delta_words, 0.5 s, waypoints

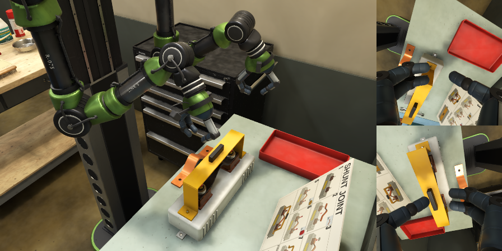R 14 551 635, 0 100 0, -70 0 72, 30, tips 0 -24 130, 12 23 131, -12 23 131. L 214 551 860, 0 100 0, 96 0 -27, 30, tips 0 24 130, 12 -23 131, -12 -23 131. Base. Camera 1683, -2 62 78, 100 2 0

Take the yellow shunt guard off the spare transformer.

R right 49 down 56 away 19 tipaway 3 ccw 9 tipleft 3 open 1t500500500i500500501m500500501 L left 14 down 32 near 20 tipaway 0 open 1t500500499i500500500m500500500 B500500500
